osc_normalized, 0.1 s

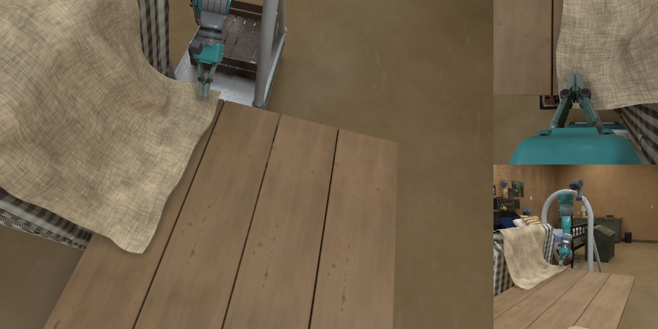R 804 179 857, 62 2 -79, 3 -100 0, 0. Camera 1294 415 1463, -44 -9 -89, -27 96 4

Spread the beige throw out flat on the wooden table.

[0.092, -0.007, 0.043, 0.006, -0.014, -0.014, 1.00]
